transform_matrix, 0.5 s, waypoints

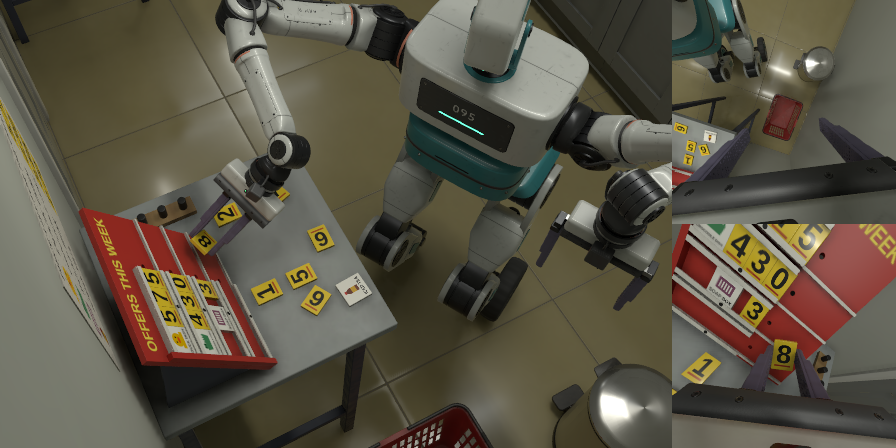R 598 -295 120, 63 -34 -70, -9 -92 37, 39. L 376 339 311, 0 0 -100, 0 100 0, 128. Camera 1073 293 1464, -42 -26 -87, -56 83 2
right matrix: 0.770 -0.091 0.632 0.598 0.170 -0.924 -0.341 -0.295 0.615 0.370 -0.696 0.120; gripper: 0.039
left matrix: -1.000 0.000 0.000 0.376 0.000 1.000 0.000 0.339 0.000 0.000 -1.000 0.311; gripper: 0.128

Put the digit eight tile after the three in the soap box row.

right matrix: 0.507 -0.467 0.725 0.627 -0.261 -0.884 -0.388 -0.277 0.822 0.007 -0.570 0.134; gripper: 0.000
